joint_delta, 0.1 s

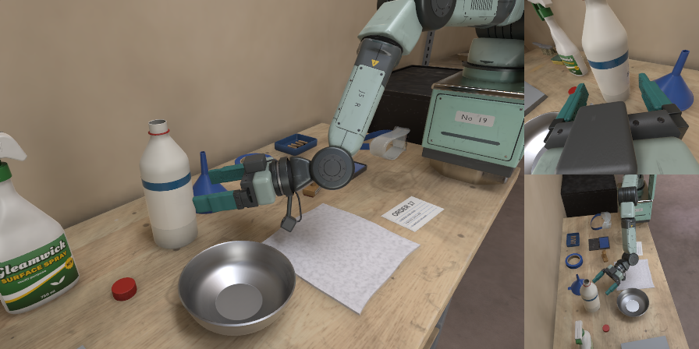R joints -75 80 8 68 -132 59 151, 282 663 111, 78 59 -21, 60 -80 0, 94. Camera -161 981 402, 62 -65 -44, -73 -69 -2

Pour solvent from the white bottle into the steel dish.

R513529498420507457462500
